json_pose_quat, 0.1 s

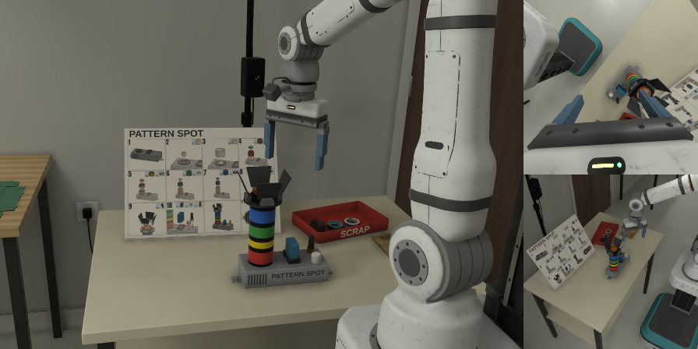R 175 -364 332, 0 0 -100, 71 -71 1, 102. Base. Camera 478 619 666, -22 -91 -34, -97 22 4
{"arm": {"position": [0.175, -0.364, 0.332], "rotation": [0.003, 0.924, 0.383, 0.001], "gripper": 0.102}, "base": [0.000, 0.000, 0.000]}

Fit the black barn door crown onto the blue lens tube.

{"done": true}
